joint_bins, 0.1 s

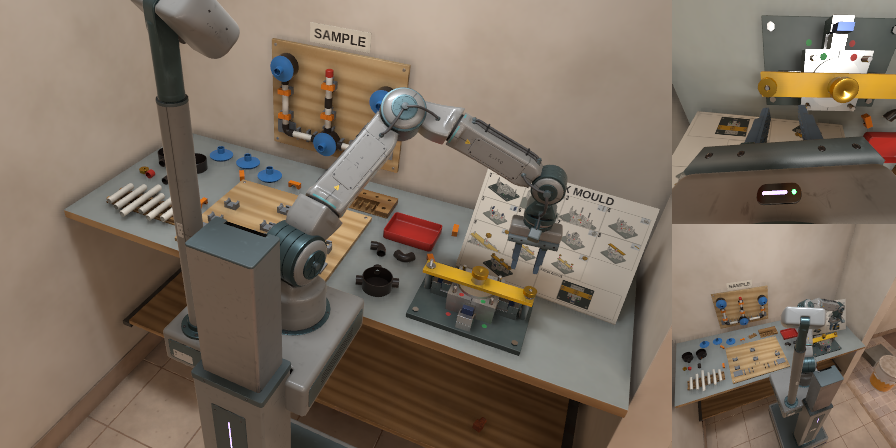R joints 14 52 -63 90 48 69 87, 395 -441 1003, -2 0 -100, -12 99 0, 39. Torso joints 558. Base. Camera -770 -467 1868, 74 33 -58, 43 -90 4

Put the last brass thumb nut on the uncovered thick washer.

127 125 133 129 122 124 106 91 128 128 128 128
